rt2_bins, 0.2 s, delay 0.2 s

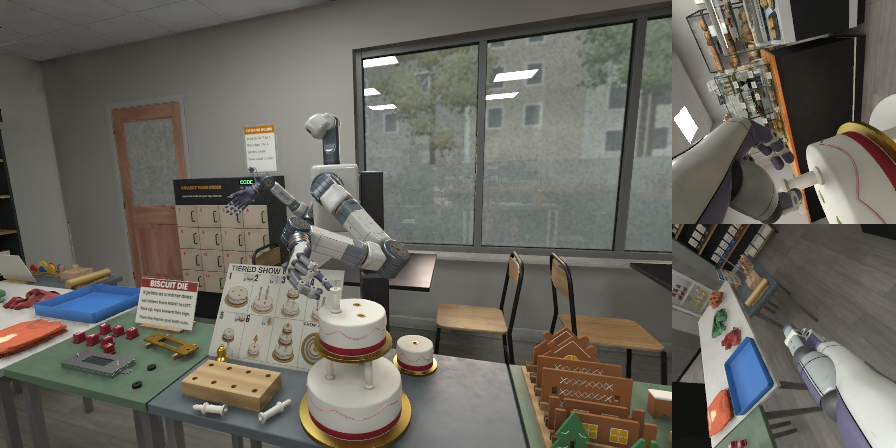R 579 -304 431, 64 72 -28, 54 -67 -51, 30, tips 55 104 74, 27 143 97, 4 153 102, -17 145 98, -40 123 85. L 88 685 303, -72 51 -47, -58 -82 -1, 29, tips 15 -24 124, 23 -68 126, 6 -68 126, -10 -40 66, -22 -39 60. Base. Camera 56 1472 588, -1 -99 -16, -100 2 -4

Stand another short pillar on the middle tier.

0 128 128 128 128 128 128 178 128 128 128 128 128 128 128 128 128 128 128 128 128 128 128 128 128 128 128 128 128 177 128 128 128 128 128 128 128 128 128 128 128 128 128 128 128 128 128 128
